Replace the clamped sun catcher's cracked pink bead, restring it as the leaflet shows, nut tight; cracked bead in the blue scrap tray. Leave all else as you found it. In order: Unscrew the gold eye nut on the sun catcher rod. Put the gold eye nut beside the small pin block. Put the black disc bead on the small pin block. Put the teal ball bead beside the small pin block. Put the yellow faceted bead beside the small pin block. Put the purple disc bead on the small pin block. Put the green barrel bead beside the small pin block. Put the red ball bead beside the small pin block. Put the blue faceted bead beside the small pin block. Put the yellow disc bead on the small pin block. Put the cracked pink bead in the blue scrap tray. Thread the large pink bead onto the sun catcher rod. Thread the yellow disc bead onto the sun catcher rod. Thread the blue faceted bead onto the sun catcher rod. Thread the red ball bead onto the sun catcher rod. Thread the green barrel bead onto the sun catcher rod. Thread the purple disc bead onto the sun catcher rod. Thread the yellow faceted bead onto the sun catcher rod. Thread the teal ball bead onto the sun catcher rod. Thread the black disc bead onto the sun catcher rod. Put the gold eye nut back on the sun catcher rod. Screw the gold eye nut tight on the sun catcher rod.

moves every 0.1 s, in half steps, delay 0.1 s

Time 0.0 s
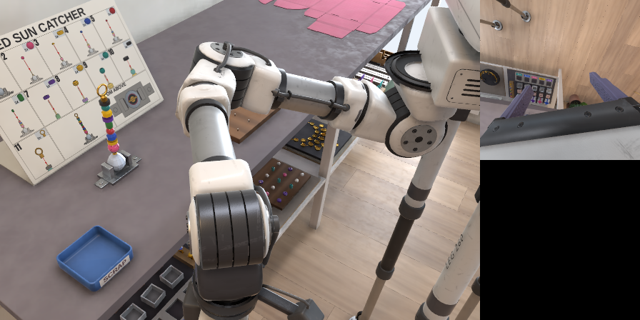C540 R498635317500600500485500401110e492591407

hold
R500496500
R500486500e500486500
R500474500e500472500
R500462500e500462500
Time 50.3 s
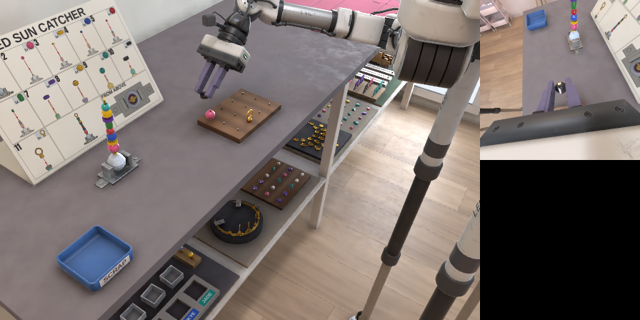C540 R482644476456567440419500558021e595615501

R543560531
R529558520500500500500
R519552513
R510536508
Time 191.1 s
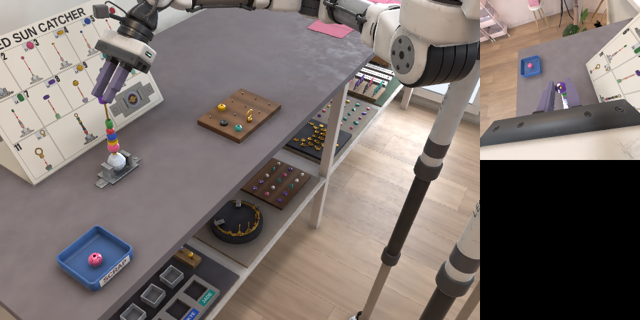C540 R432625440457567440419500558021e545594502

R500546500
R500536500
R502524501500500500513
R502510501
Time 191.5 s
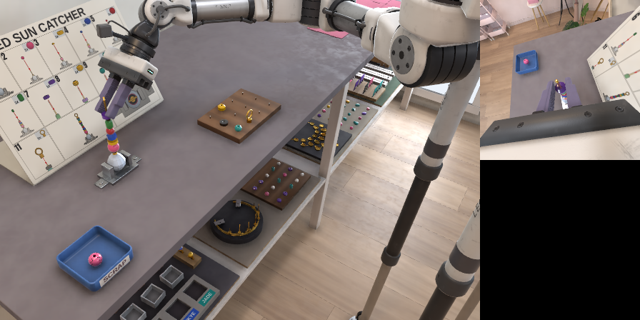C540 R432634440457567440419500558021e545599501

hold
hold
hold
hold
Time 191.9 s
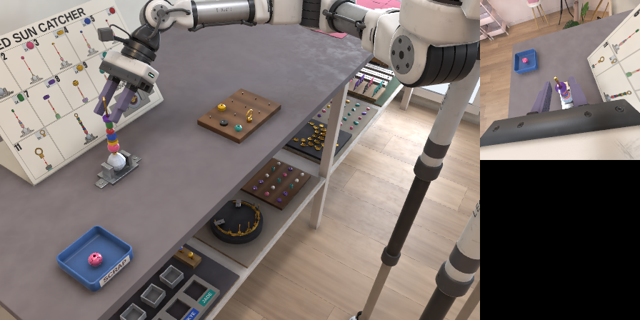C540 R433635440457567440419500558034e545600501

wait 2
R507498511
R517496525
R532494544
R546494559
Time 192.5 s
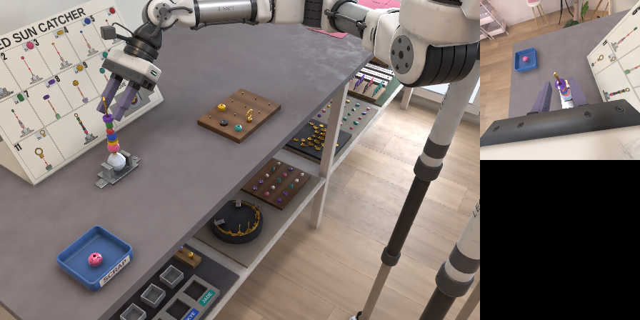C540 R434635443457567440419500558034e547600502

R558502567
R564512569
R568522570
R572528570
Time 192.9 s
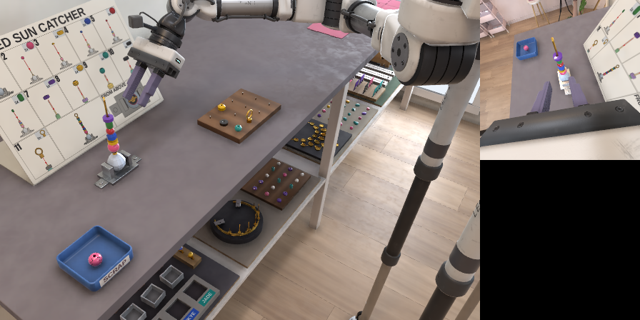C540 R446635457456567440419500559034e562602505

R572530570
R572530570
R574532570
R575532568
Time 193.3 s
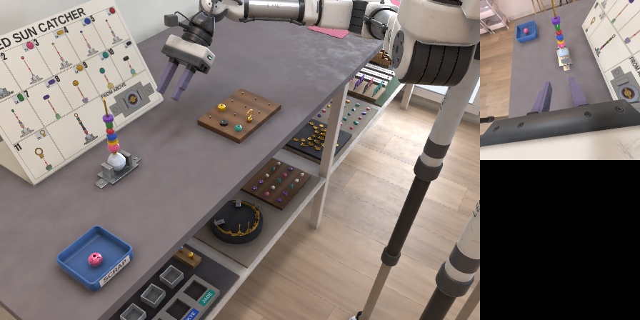C540 R462642473456567440419500559034e578607505

R572530570
R570532569
R568536564
R561538558
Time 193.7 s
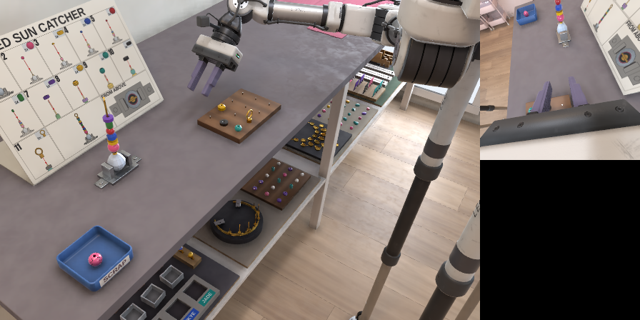C540 R478649488456567440419500559034e592611503

R547542543
R531544529
R516534516
R506522506
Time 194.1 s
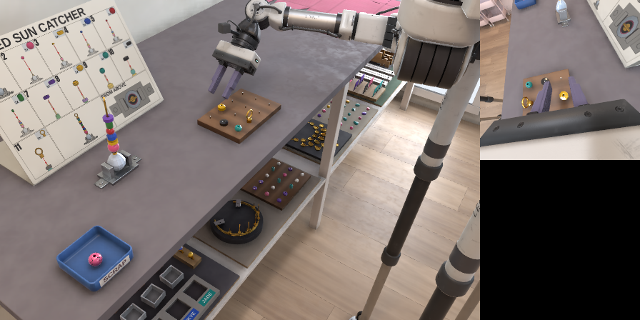C540 R488658498457567440419500558034e598615501

R503512503
hold
hold
hold
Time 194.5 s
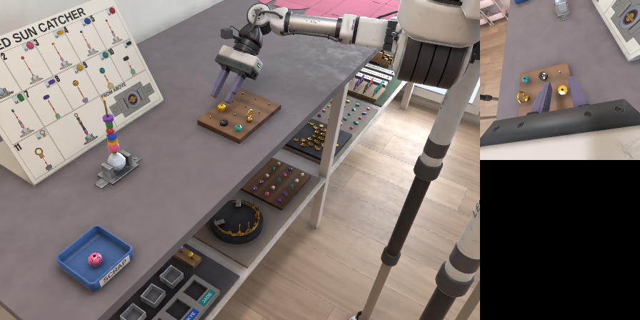C540 R489661499457567440419500558034e599616500

hold
R498508499
R498518499
R500524500
R500526500
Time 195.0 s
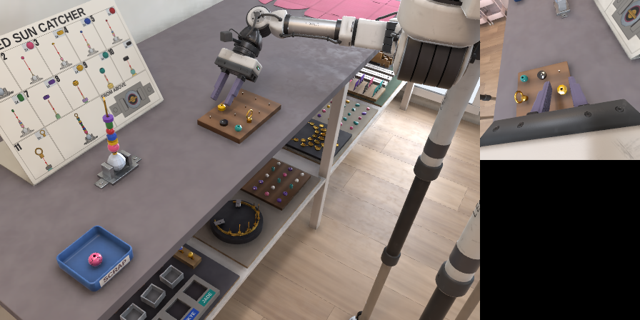C540 R489663499457567440419500558034e598617500

R500522500
R500516500
R500508500
hold
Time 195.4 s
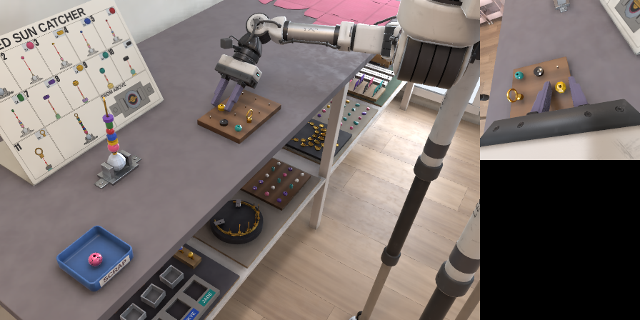C540 R489667499457567440419500558034e598619499

R500500500500500500466
hold
hold
hold
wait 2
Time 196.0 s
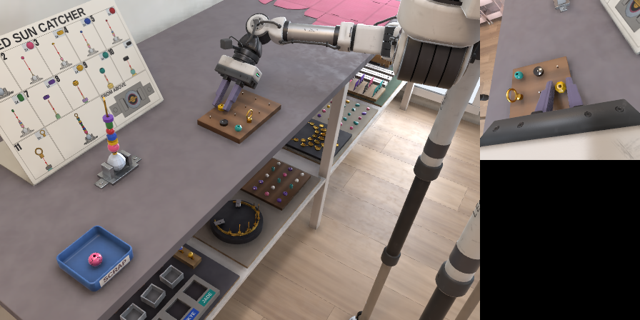C540 R489668499457567440419500558019e598619499

hold
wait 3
R500486500
R499470497
R494446494
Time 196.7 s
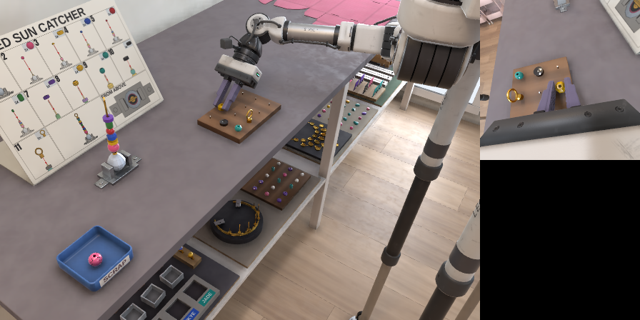C540 R489666499457567440419500558018e598618499

R485428487e499462515
R472424470
R456430454
R445438444
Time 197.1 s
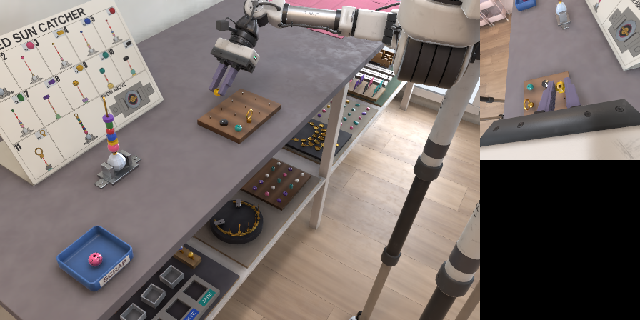C540 R486652495457567440419500558018e597611502

R439442440
R438446438
R438446438
R438446438
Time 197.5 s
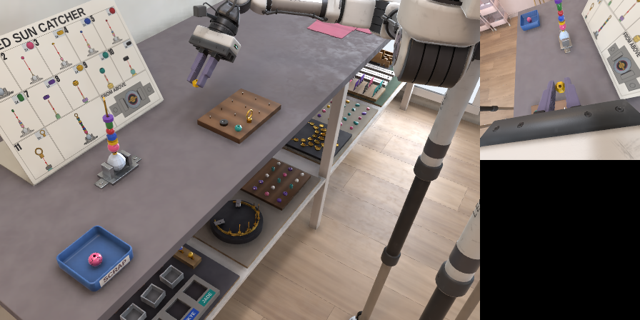C540 R473639482457567440419500558018e588605505

R438444438
R438446438
R438446438
R438448438
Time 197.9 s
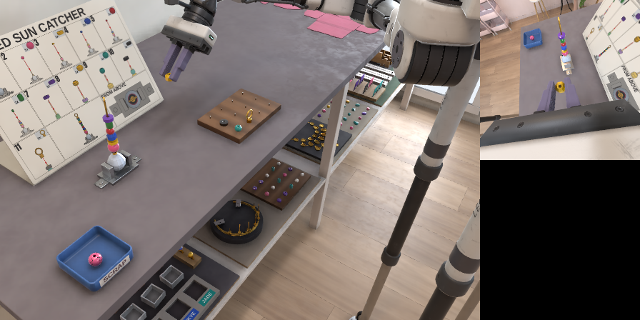C540 R460627468457567440419500558018e575598507

R437450435
R435456435
R436466433
R438482438
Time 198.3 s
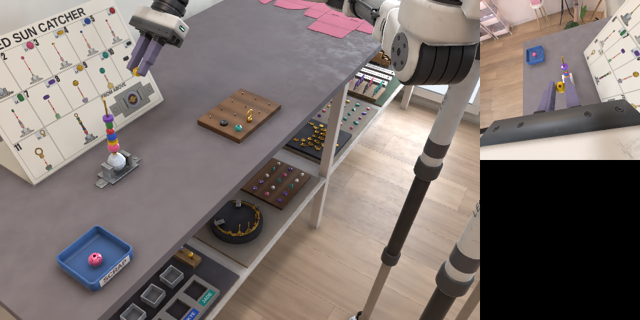C540 R446617454457567440419500558018e559591506

R444496446
R459512459
R475524473
R487526487
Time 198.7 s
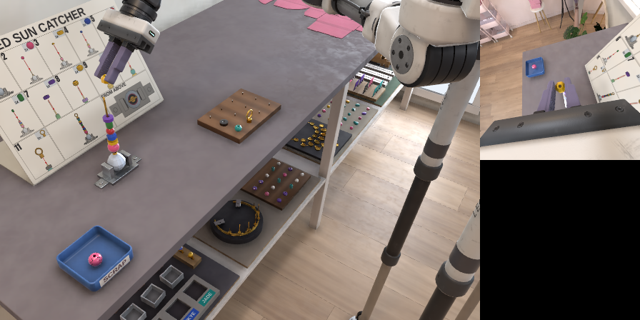C540 R434615442457567439419500558018e546588503

R496520494
R500510500
hold
hold
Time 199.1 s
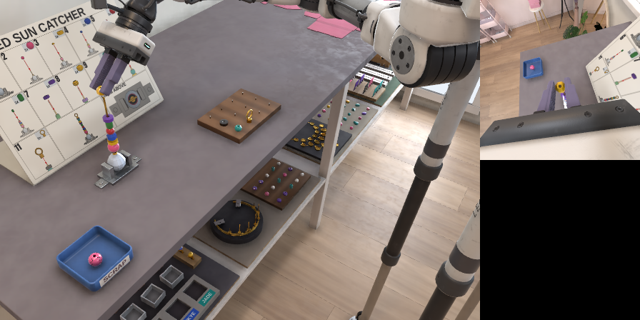C540 R432620440457567439419500558018e544590502

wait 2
R500502500
R499506502
R501508503
R501508503
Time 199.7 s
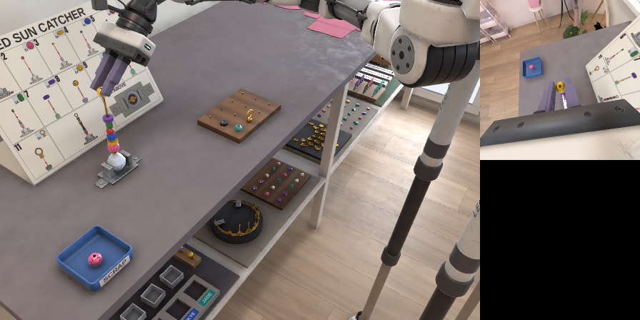C540 R432620440457567440419500558018e544590502

R500508500
R500510500
R500510500
R500508500
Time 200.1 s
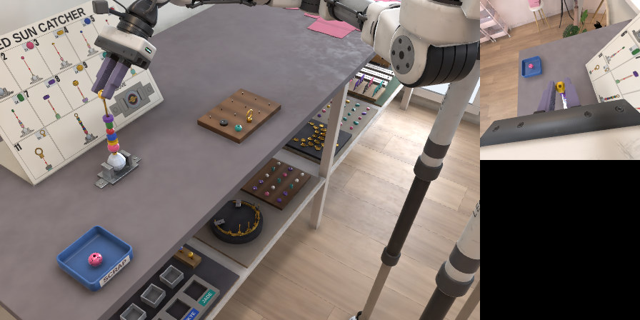C540 R432622441457567440419500558018e545591502

R500506500
hold
hold
hold
R500512500
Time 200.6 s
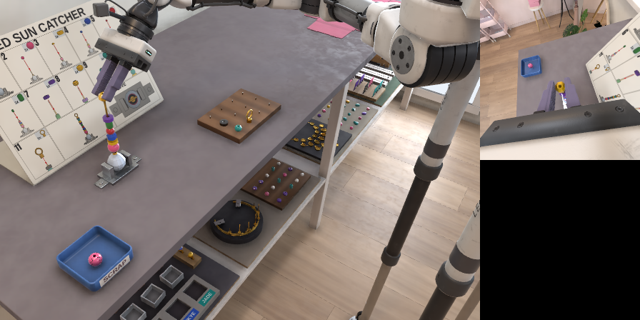C540 R432623441457567440419500558018e545592502

R501526498
R500538500
R500538500
R500530500
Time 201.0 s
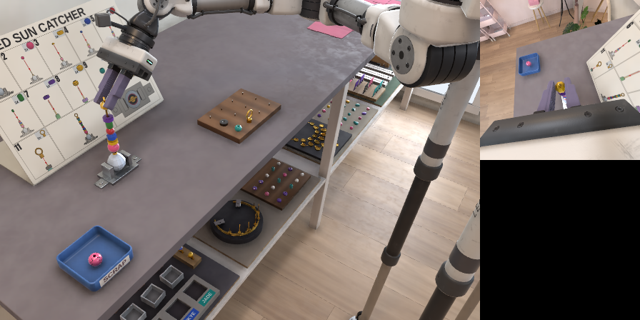C540 R432629441457567439419500558018e545595502

R500518500500500500515
R500508500
hold
hold
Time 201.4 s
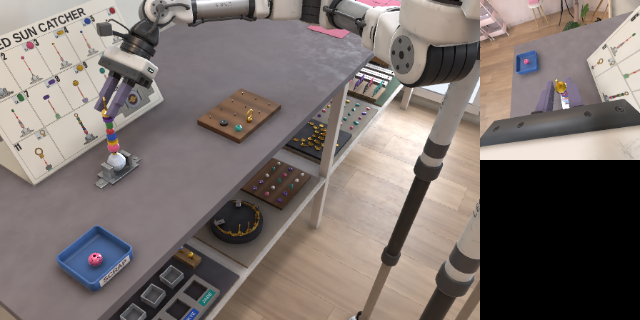C540 R432633441457567439419500558031e545597501

hold
hold
R507498511
R518496523
R533494542
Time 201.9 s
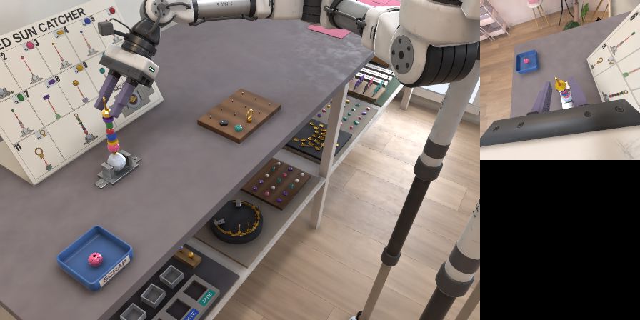C540 R434633442457567440419500558033e546597502

R547494555
R561504558
R574514551e581508516
R583526544
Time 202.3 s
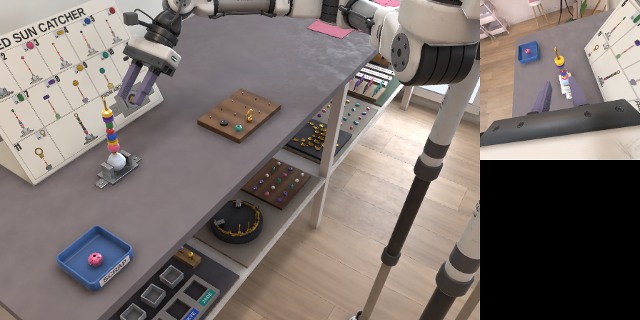C540 R445633453457567440419500559033e557599505

R588532539500500500497
R589536535500500500497
R590536533
R592536534
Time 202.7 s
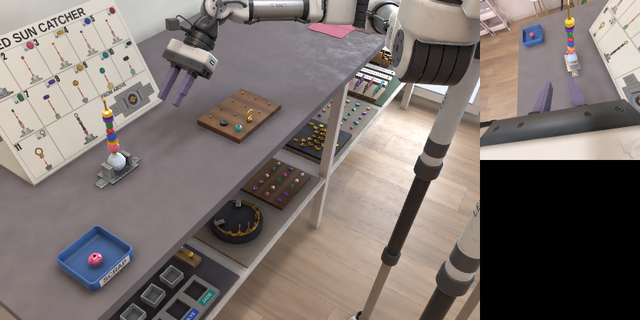C540 R464640462456567440419500559030e578603506

R591536536
R589536535
R588536533
R582538533
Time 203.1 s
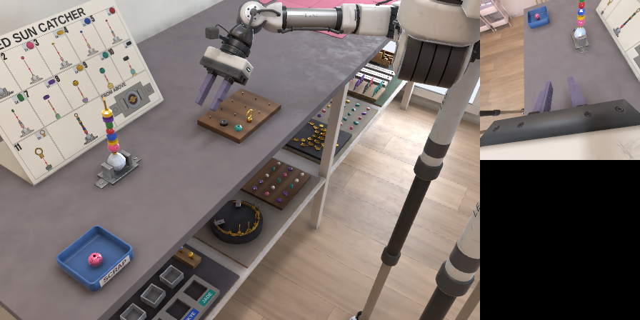C540 R484648470456567440419500559030e598608503

R575542529
R556546522
R536544514
R518534508
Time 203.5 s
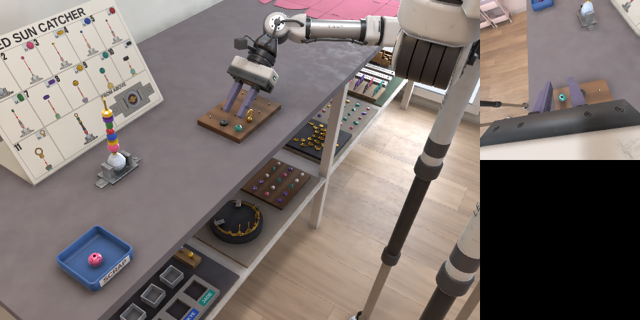C540 R498657476456567440419500559030e613612496

R510522503
R504510501
hold
hold
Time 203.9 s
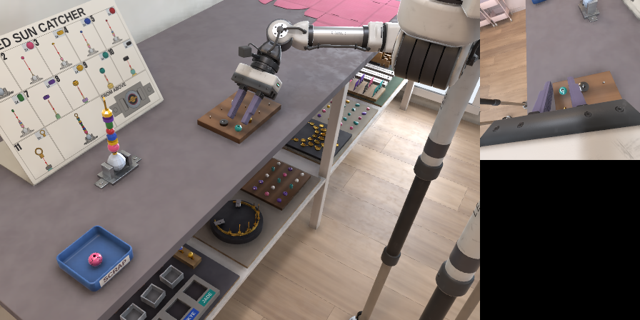C540 R500661477457567440419500559030e615614495

R500500500
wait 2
R500508500
R500516500
R499524502
R499526502
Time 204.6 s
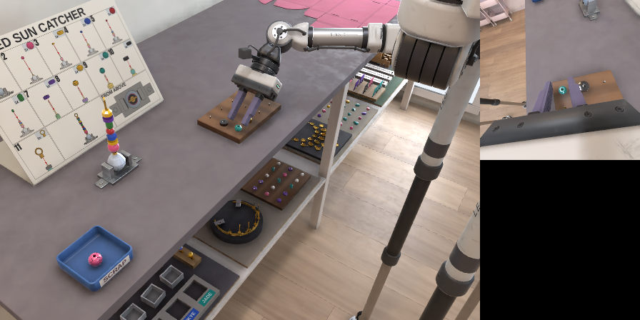C540 R500663477457567440419500559030e614615494

R500522500
R501514498
R500506500
hold
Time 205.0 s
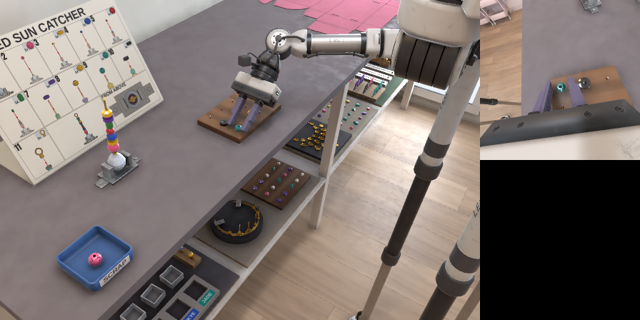C540 R500667477457567440419500559030e614617494

R500500500500500500470
hold
hold
hold
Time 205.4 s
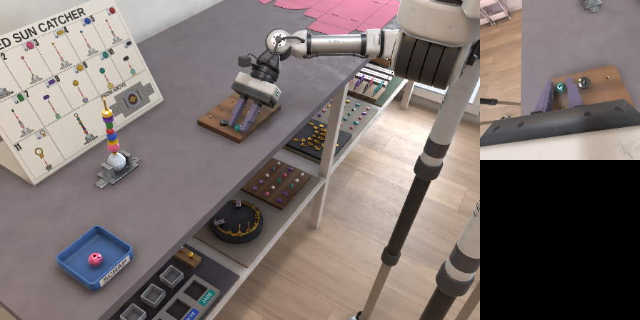C540 R500668477457567440419500559018e614617494

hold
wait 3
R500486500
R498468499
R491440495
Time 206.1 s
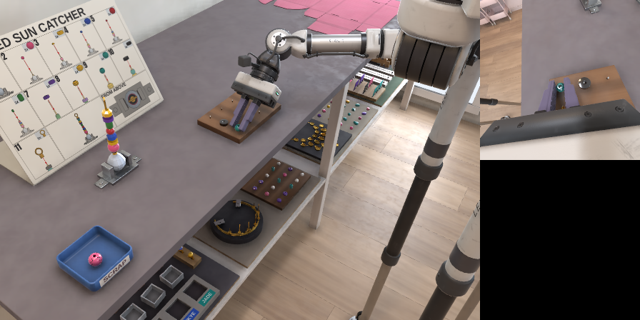C540 R500666477457567440419500559016e614616494

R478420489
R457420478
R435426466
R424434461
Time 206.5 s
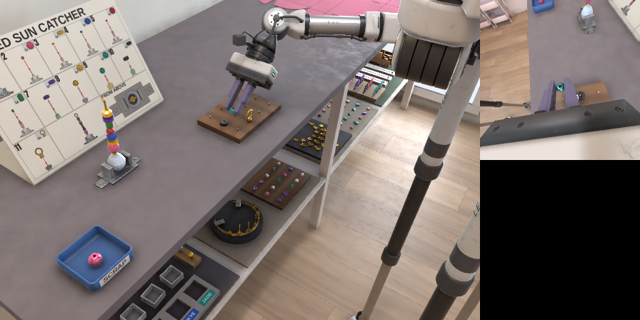C540 R495651474457567440419500559017e611609498

R421438459
R419438459
R419440457
R419440457
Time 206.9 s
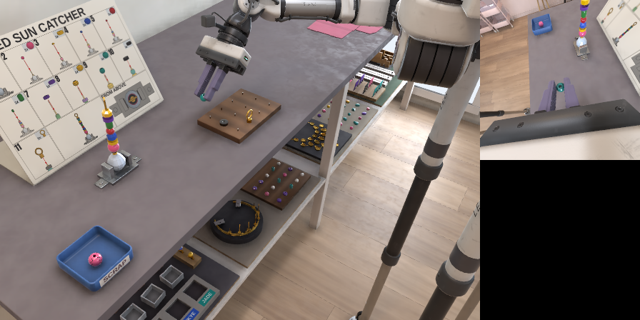C540 R478637465457567440419500558016e594602505

R421440459
R421440459
R419442459
R416450456
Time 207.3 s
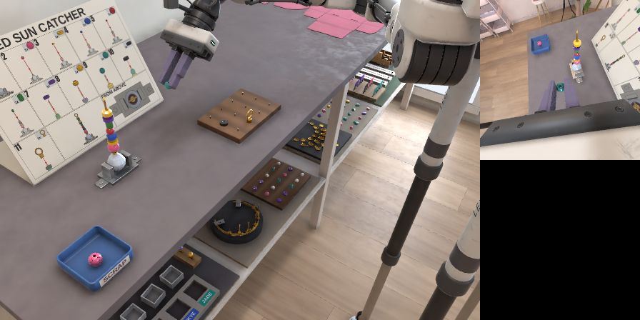C540 R461624455457567440419500558016e575594508

R414458455
R416474456
R423490460
R442510471
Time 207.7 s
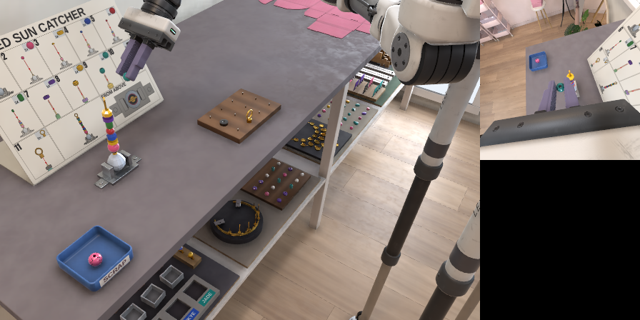C540 R442615445457567439419501558016e554587505

R462524481
R480528491
R492522498
R500512500
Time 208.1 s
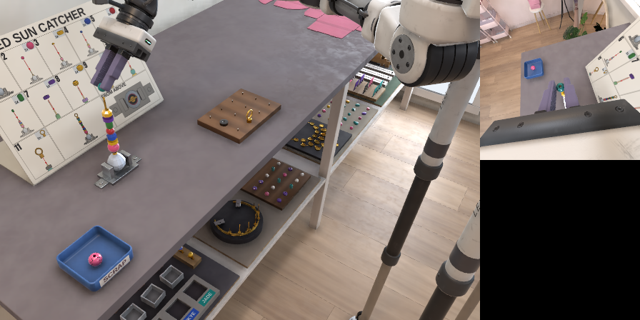C540 R433618440457567439419500559016e545588502

hold
hold
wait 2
R500502500
R502506501
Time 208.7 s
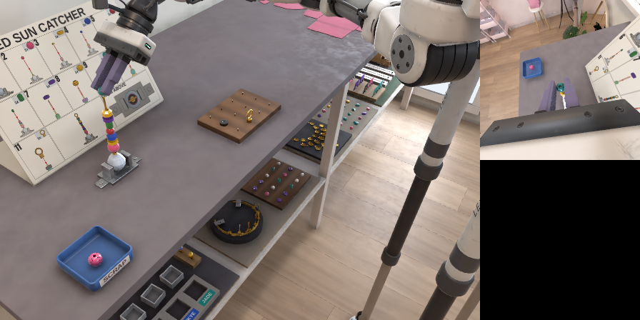C540 R433620440456567440419500559016e545589502

R501510503
R499510502
R500508500
R500508500
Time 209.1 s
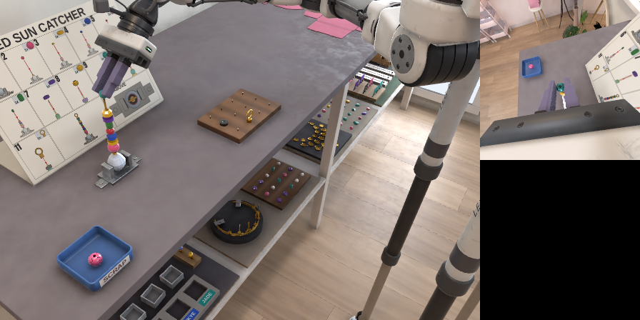C540 R433622441456567439419500559016e545590502

R500510500
R500510500
hold
R502504501
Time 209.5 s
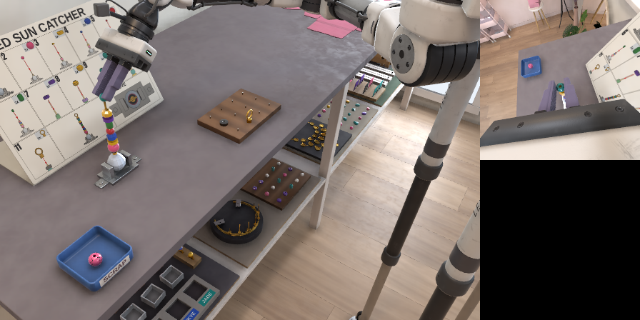C540 R433624441456567440419500559016e545591502

hold
hold
hold
R500508500
R500516500
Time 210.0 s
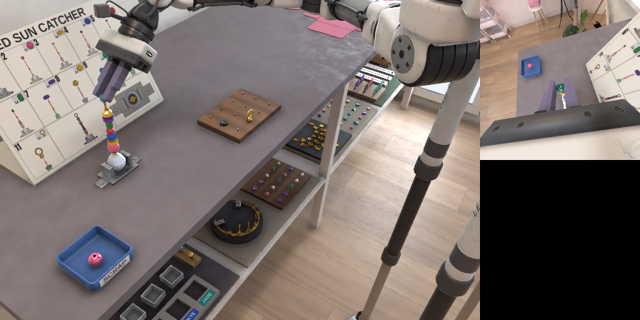C540 R433624440456566440419500559016e545591502

R498520499
R498520499
R499514497
R501510498500500500514
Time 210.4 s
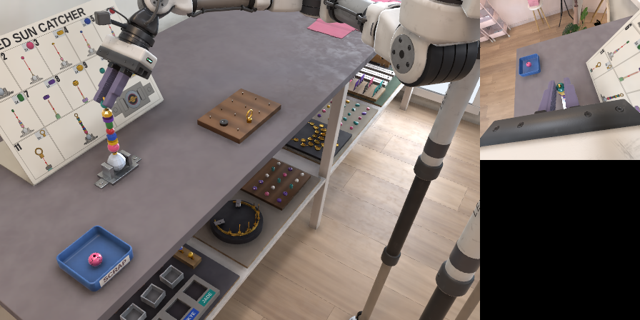C540 R432628440456567440419500559016e545593502

hold
R500502500
hold
hold
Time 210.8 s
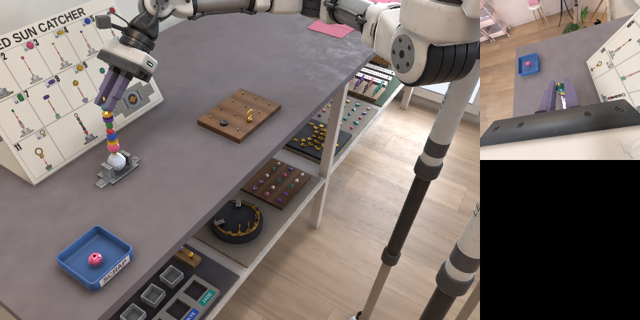C540 R432629440456567440419500559022e545594502

hold
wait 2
R507498511
R516496522
R531494540
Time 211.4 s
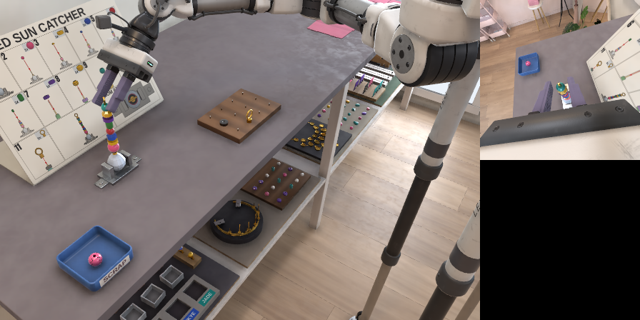C540 R433629441456567440419500559030e546594502

R543494554
R556504560
R565516559
R571530553
